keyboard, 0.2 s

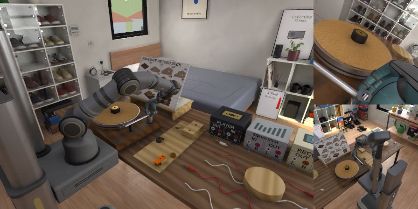R -54 528 946, -24 95 -19, -72 -4 70, 16, tips 13 25 104, 17 52 105, 3 55 105. Base. Camera 1417, -1 44 90, 100 2 0

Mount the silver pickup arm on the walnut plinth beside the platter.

> x15 thumb -1 -10 5 index 1 6 3 middle 0 4 2
